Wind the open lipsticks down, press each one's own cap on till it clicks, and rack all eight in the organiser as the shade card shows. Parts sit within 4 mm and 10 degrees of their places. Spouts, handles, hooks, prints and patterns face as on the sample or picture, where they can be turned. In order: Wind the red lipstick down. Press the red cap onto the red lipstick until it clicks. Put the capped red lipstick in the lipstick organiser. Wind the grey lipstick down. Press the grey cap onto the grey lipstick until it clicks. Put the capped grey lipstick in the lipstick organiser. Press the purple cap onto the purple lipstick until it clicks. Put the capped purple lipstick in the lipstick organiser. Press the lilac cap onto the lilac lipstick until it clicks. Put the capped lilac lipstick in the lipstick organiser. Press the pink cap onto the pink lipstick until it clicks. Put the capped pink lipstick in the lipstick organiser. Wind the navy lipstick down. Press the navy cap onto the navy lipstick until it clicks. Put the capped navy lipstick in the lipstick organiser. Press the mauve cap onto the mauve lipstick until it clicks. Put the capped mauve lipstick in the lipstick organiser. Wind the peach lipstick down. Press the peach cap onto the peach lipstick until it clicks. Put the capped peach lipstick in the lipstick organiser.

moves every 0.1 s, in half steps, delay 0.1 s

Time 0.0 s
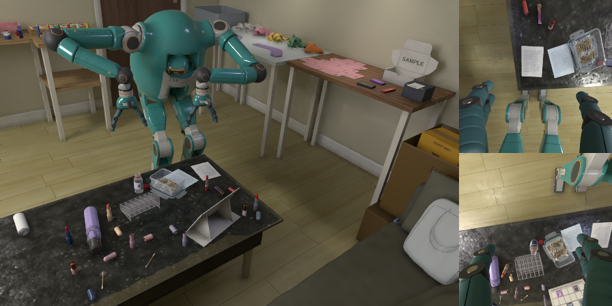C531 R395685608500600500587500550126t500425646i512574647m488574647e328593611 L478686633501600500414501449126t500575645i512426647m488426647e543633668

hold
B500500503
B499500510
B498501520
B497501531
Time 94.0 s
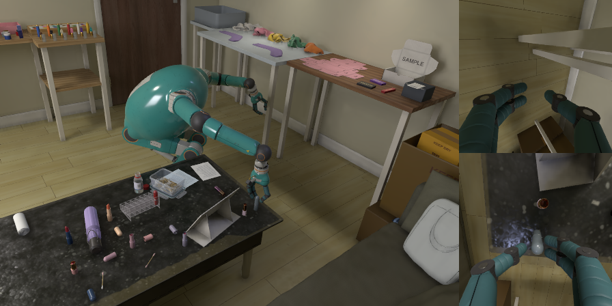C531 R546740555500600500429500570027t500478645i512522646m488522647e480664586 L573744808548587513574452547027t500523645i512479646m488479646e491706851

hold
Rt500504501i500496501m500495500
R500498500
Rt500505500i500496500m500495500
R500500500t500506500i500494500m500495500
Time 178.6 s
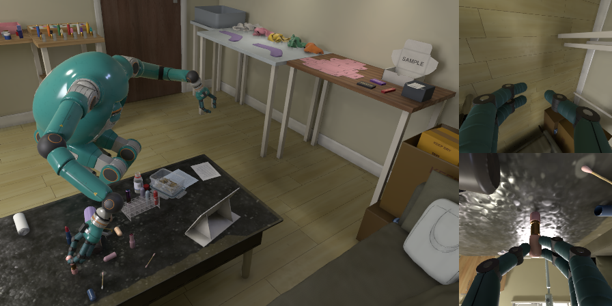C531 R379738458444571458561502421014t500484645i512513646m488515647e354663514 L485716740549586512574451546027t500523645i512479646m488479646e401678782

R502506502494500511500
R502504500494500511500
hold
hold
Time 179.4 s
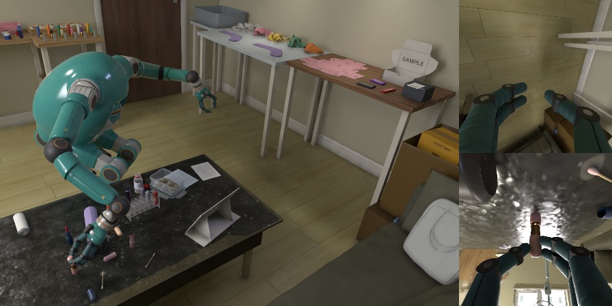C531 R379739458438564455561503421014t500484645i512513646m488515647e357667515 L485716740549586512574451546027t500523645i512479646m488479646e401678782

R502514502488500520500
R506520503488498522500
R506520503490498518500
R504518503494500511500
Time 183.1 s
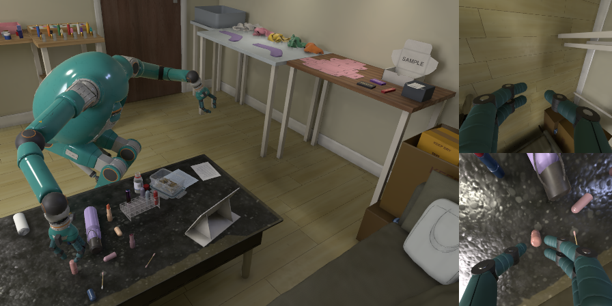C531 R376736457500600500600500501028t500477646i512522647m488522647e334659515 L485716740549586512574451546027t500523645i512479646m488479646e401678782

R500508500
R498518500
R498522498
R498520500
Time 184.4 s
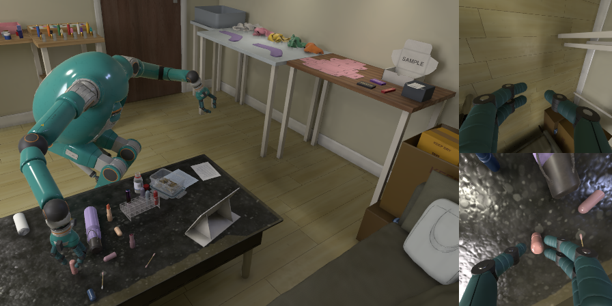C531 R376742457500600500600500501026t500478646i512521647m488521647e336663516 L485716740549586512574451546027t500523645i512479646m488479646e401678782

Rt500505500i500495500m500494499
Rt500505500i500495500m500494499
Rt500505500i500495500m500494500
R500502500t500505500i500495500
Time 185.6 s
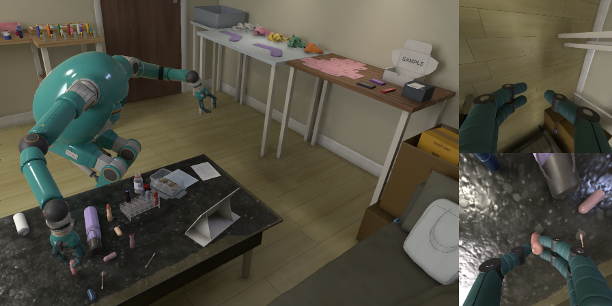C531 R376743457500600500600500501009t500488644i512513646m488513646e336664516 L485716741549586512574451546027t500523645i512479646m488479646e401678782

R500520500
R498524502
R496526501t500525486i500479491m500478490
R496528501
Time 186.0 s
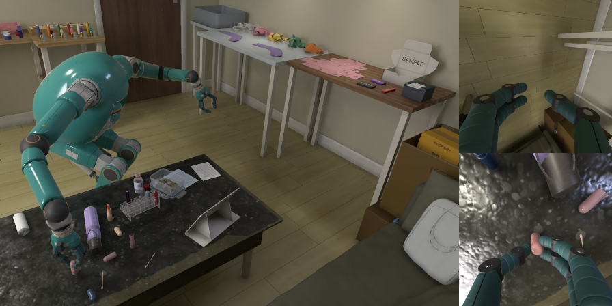C531 R376743456500600500600500501008t500488644i512513646m488513646e337665516 L485716741549586512574451546027t500523645i512479646m488479646e401678782

R496528501
R496526501
R496518501
R495506503
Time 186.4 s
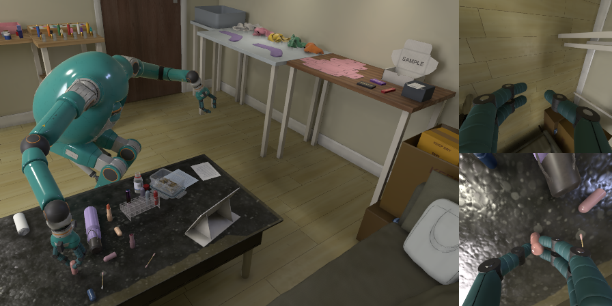C531 R376743456500600500600500501009t500488644i512513646m488513646e337665516 L485716741549586512574452546027t500523645i512479646m488479646e401678782

R497498504
R498490502
R500482500
R500478500
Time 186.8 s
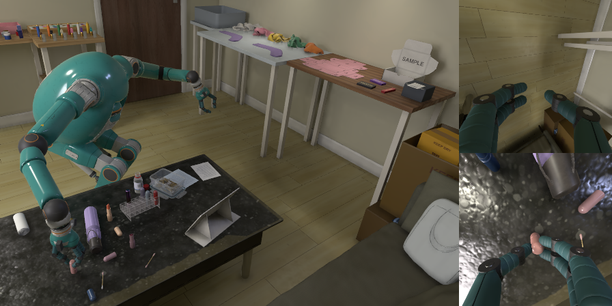C531 R376741457500600500600500501009t500488644i512513646m488513646e335663516 L485716740549586512574451546027t500523645i512479646m488479646e401678782

R500484500
R500492500
R500496500
hold
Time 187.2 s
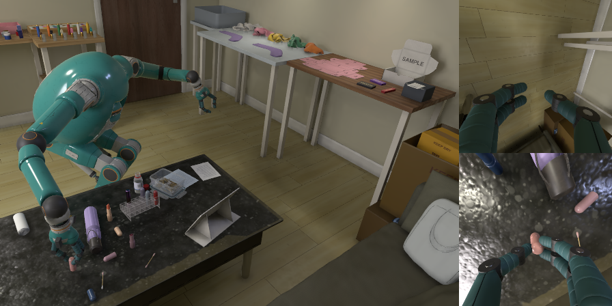C531 R376739457500600500600500501009t500488644i512513646m488513646e335661516 L485716740549586512574451546027t500523645i512479646m488479646e401678782

hold
hold
R500490500t500521490i500482492m500482492
R504478503500498500500t500518492i500485494m500484494
R512456521500480500500t500516494i500487495m500486495
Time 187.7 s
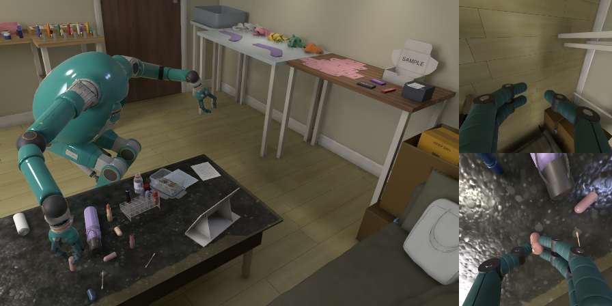C531 R376737457500600500600500501009t500487644i512513646m488513646e334660515 L485716740549586512574451546027t500523645i512479646m488479646e401678782

R524440545500460500500t500514494i500488495m500488495
R538442568500442500500t500513494i500489496m500489495
R546456580500430500500t500513495i500490497m500489496e477466502
R548468587502422500500t500512495i500491497m500490496
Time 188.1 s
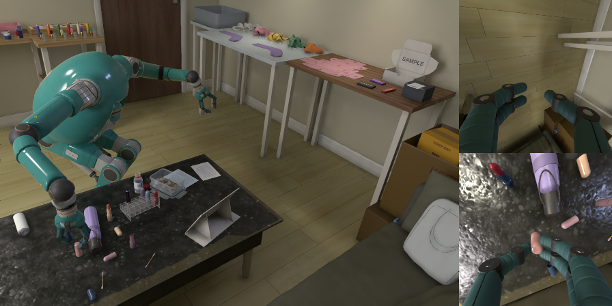C531 R383726468500600500594500535010t500486645i512514646m488513647e328652516 L485716740549586512574451546027t500523645i512479646m488479646e401679782

R550472589502420500500
R548476587502422498500m500491496
R548482587502424500500t500511495
R549484585502424500500m500491497
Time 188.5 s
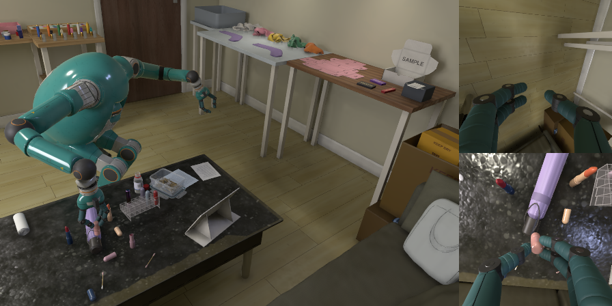C531 R394720488498600501557500582010t500486645i512514647m488513647e328649516 L485715740549586512574451546027t500523645i512479646m488479646e401679782

R549486585504422499500e528484493
R550490587504422499500i500491497e534480492
R550492589504422499500t500511496e544478492
R548494587504424499500
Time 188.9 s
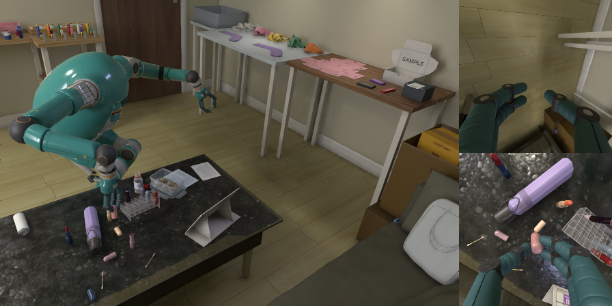C531 R406718507497600502501498600010t500486645i512514647m488513647e336645514 L485715740549586512574451546027t500523645i512479646m488479646e401678782

R548496587504422499500
R548500587505422497500
R548506587505424497500
R547514582504428499500
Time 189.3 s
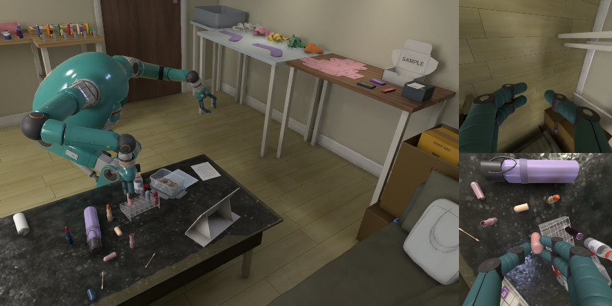C531 R416718527496600503444495583011t500486645i512514647m488513647e350639514 L485716740549586512574451546027t500523645i512479646m488479646e401679782

R544522576505432497500
R529526550503454496500
R515528527502476498500
R506518511502490500500
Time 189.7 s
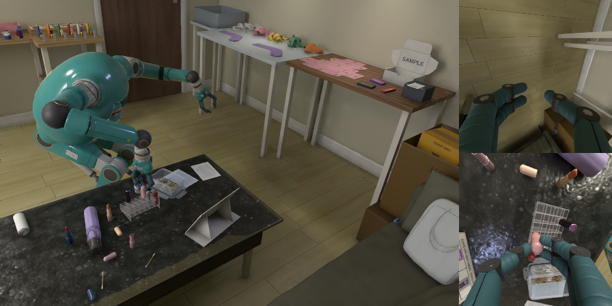C531 R424723541495600503415494552011t500486645i512514647m488513647e366628517 L485716740549586512574451546027t500523645i512479646m488479646e401679782

hold
hold
hold
hold
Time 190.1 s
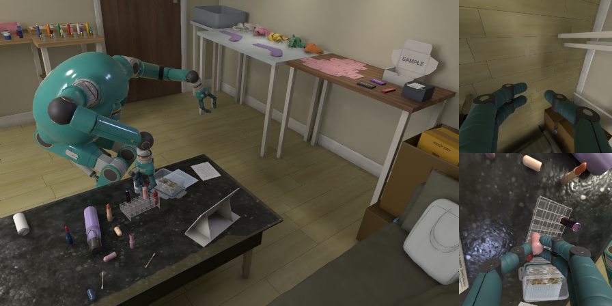C531 R425725542495600504413493549011t500486645i512514647m488513647e367628518 L485716740549586512574451546027t500523645i512479646m488479646e401679782

hold
R500504500496500499500
R500508500492500500500
R500510500
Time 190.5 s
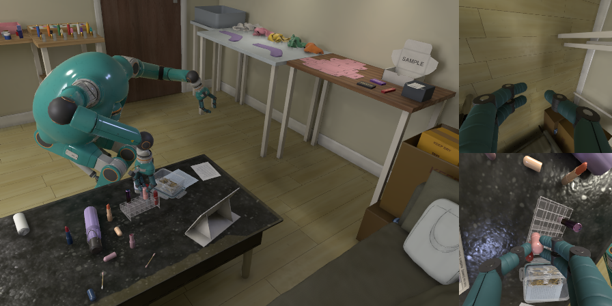C531 R425725542495600501413495549011t500486645i512514647m488513647e368627518 L485716740549586512574451546027t500523645i512479646m488479646e401679782

R500512500
R500516500
R500520500
R500524500500502500500
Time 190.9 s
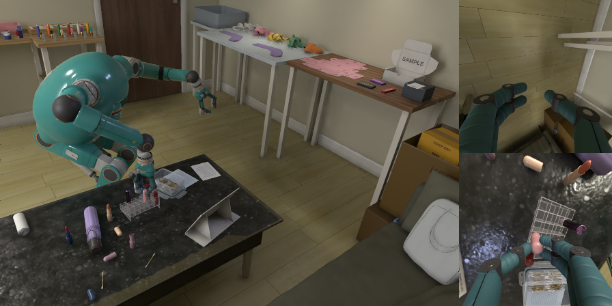C531 R425729542494600500413495549011t500486645i512514647m488513647e372626520 L485716740549586512574451546027t500523645i512479646m488479646e401679782

R500528500
R500528500
R500528500
R500526500e517504505
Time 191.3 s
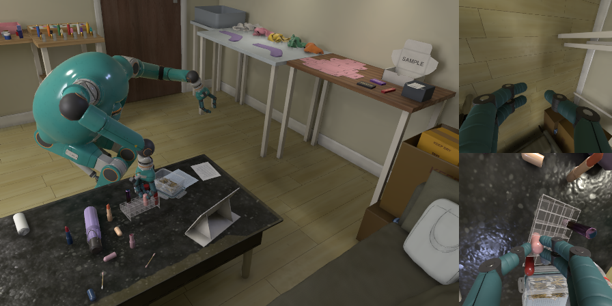C531 R424735542494600501414495550011t500486645i512514647m488513647e377625522 L485716740549586512574451546027t500523645i512479646m488479646e401679782

R500522500
R500512500
hold
hold
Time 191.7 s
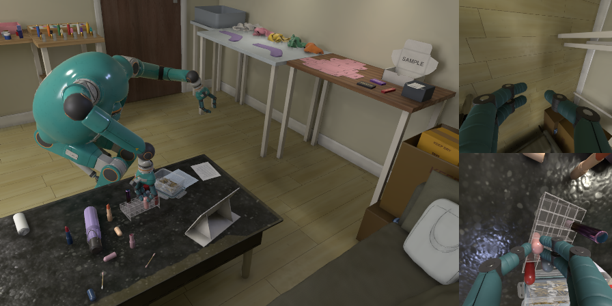C531 R425738542495600501413495550010t500487645i512514647m488513647e379626522 L485716740549586512574451546027t500523645i512479646m488479646e401678782

Rt500510496i500492497m500492497
R500500500t500504498i500496499m500496499
Rt500499500i500501500m500501500
Rt500498500i500502500m500502500
Rt500497500i500503500m500503500
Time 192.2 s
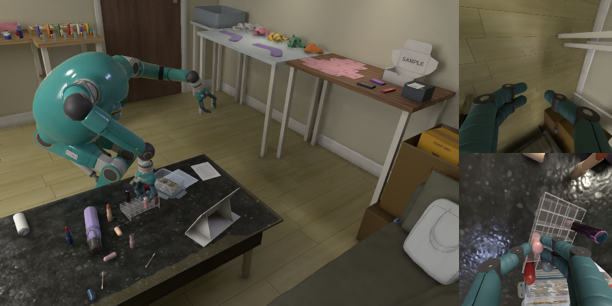C531 R425738542494600501413495550014t500485645i512516647m488515647e379626522 L485716740549586512574451546027t500523645i512479646m488479646e401679782

R500500500t500496500i500504500m500504500
R500490500t500492500i500506499m500507499
R498478500m500505499
R491456494i500503500
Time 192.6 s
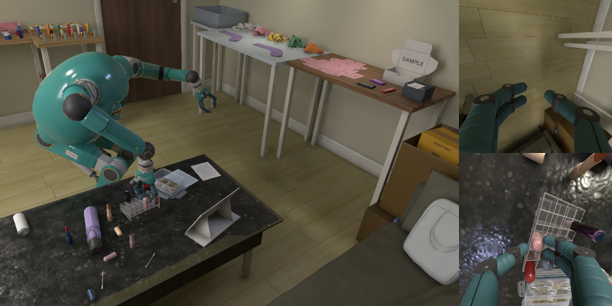C531 R424735542494600501413495550026t500478645i512521646m488521646e376626522 L485716740549586512574451546027t500523645i512479646m488479646e401679782

R480440486500502500500t500499500i500501500m500501500
R461446470500504500500
R442460454500506500500
R426470439500508498500e363588482
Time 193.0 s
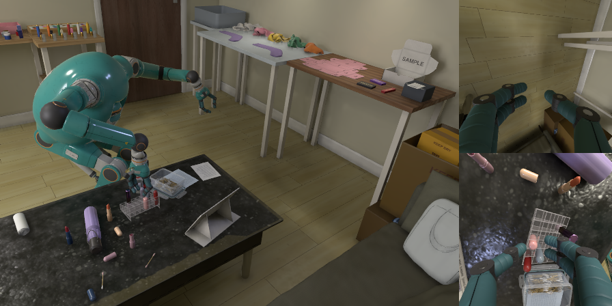C531 R417724535495600501415496553028t500477645i512522646m488522646e353637514 L485716740549586512574451546027t500523645i512479646m488479646e401678782

R414476430500508498500e364572500 Le500496498
R405484425500510498500
R399492419498512500500
R399496419498512498500
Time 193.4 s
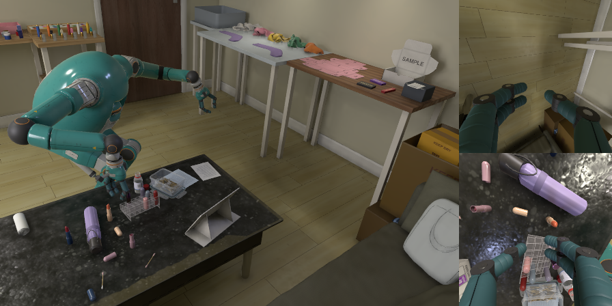C531 R396719519497600501420498559028t500477645i512522646m488522646e324651517 L485716740549586512574451546027t500523645i512479646m488479646e401678782

R399500419498512498500
R399508419500512498500
R401516420500512498500
R407526425498510498500
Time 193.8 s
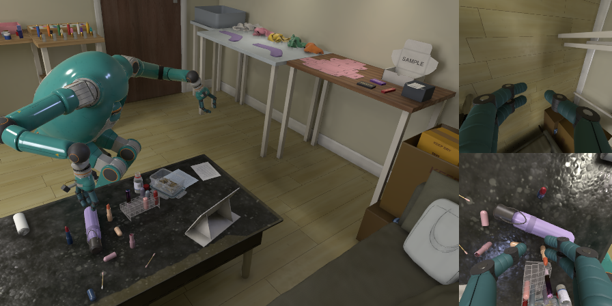C531 R374720501500600501425499567028t500477645i512522646m488522646e305655526 L485716740549586512574451546027t500523645i512479646m488479646e401678782

R417536435498510500500
R446540455
R474534479498504500500
R491520492
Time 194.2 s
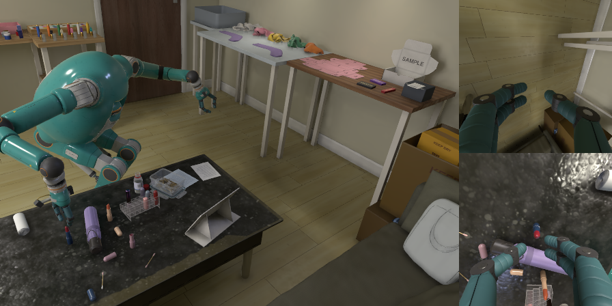C531 R361728491500600500429500570028t500477645i512522646m488522646e299657531 L485716740549586512574451546027t500523645i512479646m488479646e401678782

R498508498500500500500
hold
hold
hold
hold
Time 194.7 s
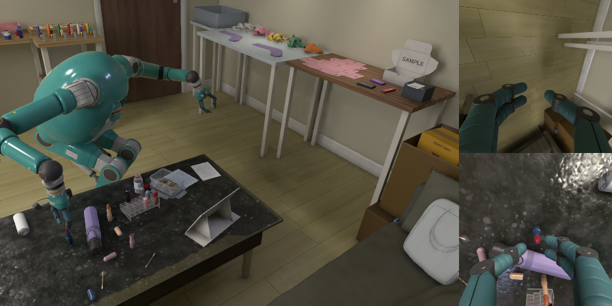C531 R361729490500600500429500570028t500477645i512522646m488522646e299658531 L485716740549586512574451546027t500523645i512479646m488479646e401678782

hold
R502498500
hold
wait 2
Re500482498
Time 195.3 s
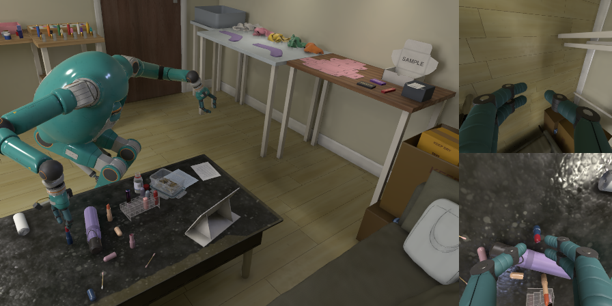C531 R361729490500600500429500570028t500477645i512522646m488522646e299658530 L485716740549586512574451546027t500523645i512479646m488479646e401678782

Re503462493
Re508446489
Re510442490
Re512446490
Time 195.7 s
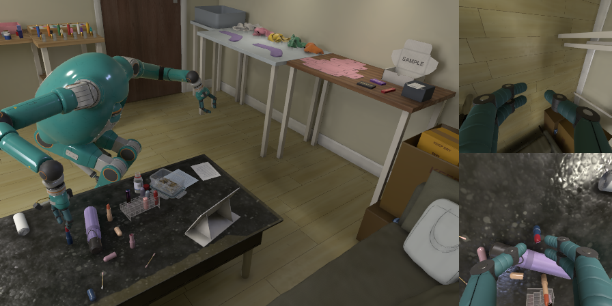C531 R361729490500600500428500570028t500477645i512522646m488522646e301647528 L485715740549586512574451546027t500523645i512479646m488479646e401679782

Re509464494
hold
R500500500
hold
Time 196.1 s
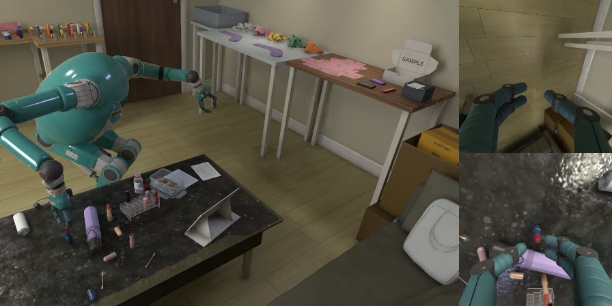C531 R361729490500600500429500570028t500477645i512522646m488522646e302643527 L485716740549586512574451546027t500523645i512479646m488479646e401679782

hold
R500514500498502500500
R498528500
R498532502
R500532500
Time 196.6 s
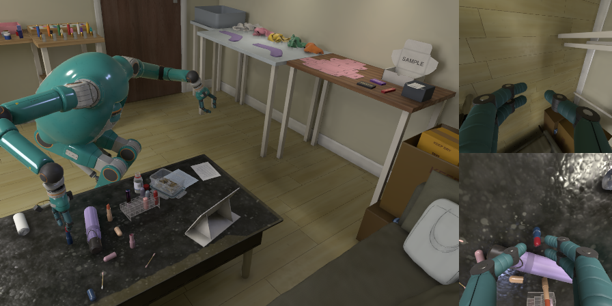C531 R360733491500600500429500571028t500477645i512522646m488522646e303645527 L485716740549586512574451546027t500523645i512479646m488479646e401679782

R500532500
R500530500
R500524500
R500518500
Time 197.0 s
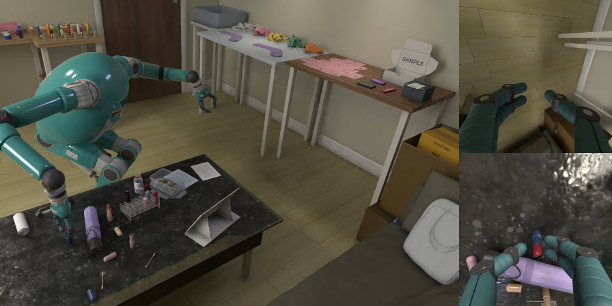C531 R360740491500600500429500570028t500477645i512522646m488522646e304648526 L485716740549586512574451546027t500523645i512479646m488479646e401679782

R500510498
R500506500
hold
hold
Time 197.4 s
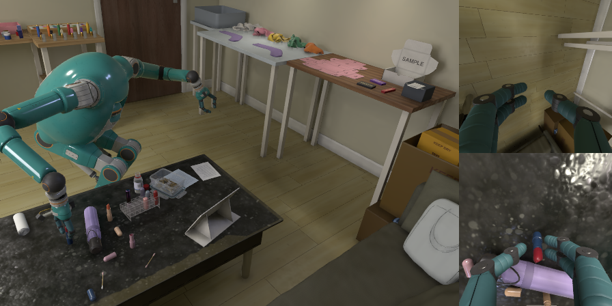C531 R360741490500600500429501570028t500477645i512522646m488522646e304649526 L485716740549586512574451546027t500523645i512479646m488479646e401679782

hold
R500498500t500504500i500495500m500495500
hold
Rt500504500
Rt500504500i500495500m500495500
R500502500t500504500i500495500m500495500
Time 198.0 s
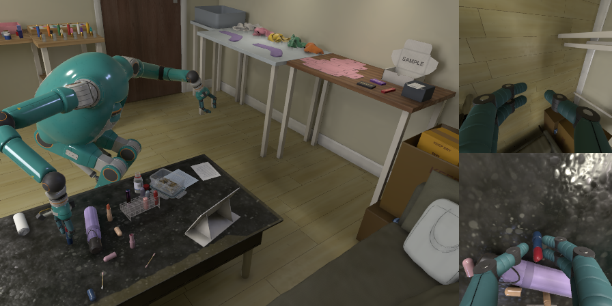C531 R360741490500600500429501570019t500481645i512517646m488517646e304649526 L485716740549586512574451546027t500523645i512479646m488479646e401679782

Rt500504500i500495500m500495500
Rt500504500i500495500m500495500
Rt500504500i500495500m500495500
Rt500504500i500495500m500495500
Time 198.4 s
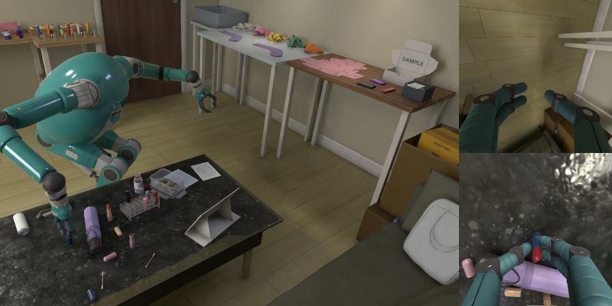C531 R360741491500600500429501570009t500486645i512512647m488512647e304649526 L485716740549586512574451546027t500523645i512479646m488479646e401679782

Rt500501500i500499500m500499500
Rt500504498i500498498m500497498
Rt500507496i500495497m500495497
R500504500t500508496i500494497m500494497
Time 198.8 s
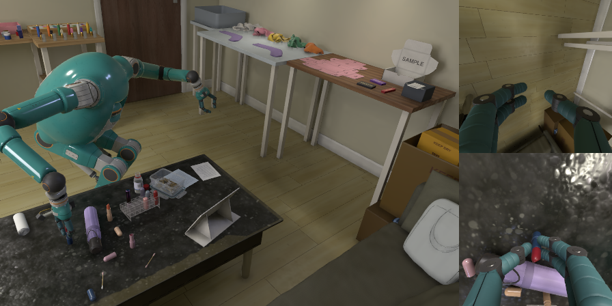C531 R360741491500600500429501570007t500487645i512511646m488510647e304649526 L485716740549586512574451546027t500523645i512479646m488479646e401679782

R500506500500506500500t500507497
R498506498500538502500m500494498
R496504497502574502500
R496504499502598502500
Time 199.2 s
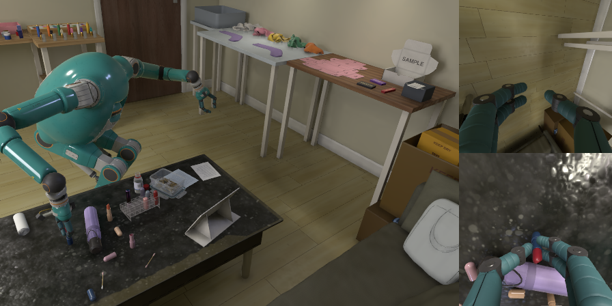C531 R360742490500600499444501583005t500488644i512509646m488510646e305650526 L485716741549586512574451546027t500523645i512479646m488479646e401679782

R496504501502612502500
R496504501502616502500e495504503
R494504501502618500500
R494504501502618502500
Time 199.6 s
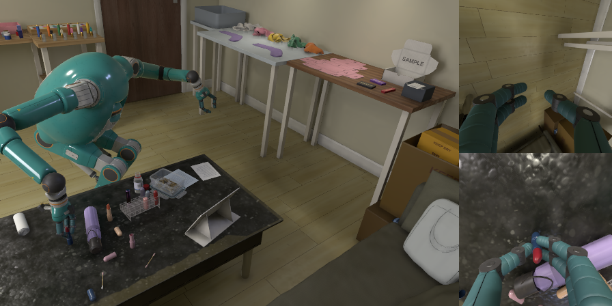C531 R360742490500600499524501597005t500488644i512509646m488510646e303651527 L485716740549586512574451546027t500523645i512479646m488479646e401678782

R495504503504618503500
R497504504504620503500
R497504504502618502500
R497504504502618502500
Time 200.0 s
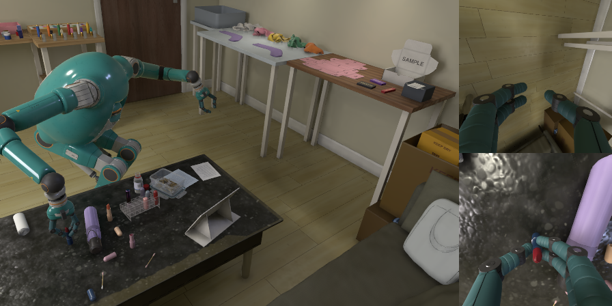C531 R359742490500600500591500542005t500488644i512510646m488510646e302654528 L485716740549586512574451546027t500523645i512479646m488479646e401679782

R497504504502618502500
R499504504502618502500
R499504506504618503500
R499506504504618503500
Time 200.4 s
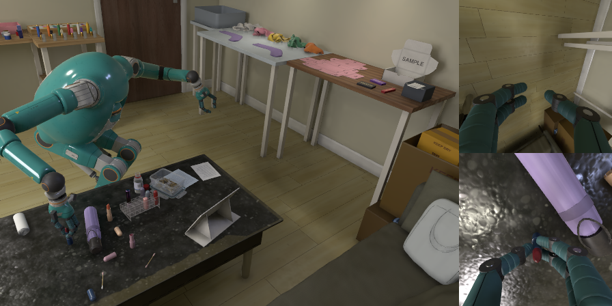C531 R359742491500600499590500457005t500488644i512510646m488510646e301657529 L485716740549586512574451546027t500523645i512479646m488479646e401678782

R501506504502618502500
R502504502502618502500
R502504502502618502500
R502506500502618500500
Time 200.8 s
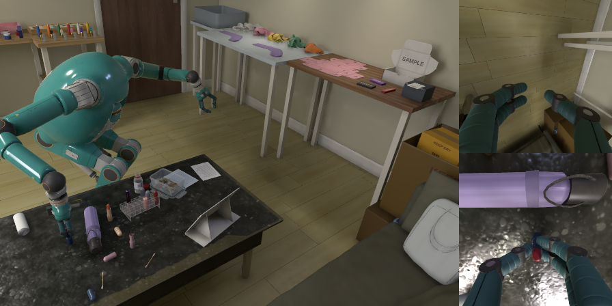C531 R360742491500600499523499403005t500488644i512509646m488510646e301661530 L485716740549586512574451546027t500523645i512479646m488479646e401678782

R502506500502616500500
R502504500504608503500
R500504500504590503500
R500506500502554500500
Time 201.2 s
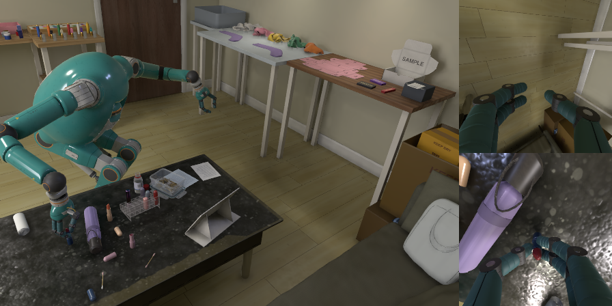C531 R360742491500600500445500417005t500488644i512509646m488510646e301666532 L485716740549586512574451546027t500523645i512479646m488479646e401678782

R500506502500520500500
hold
hold
R498500502500488500500
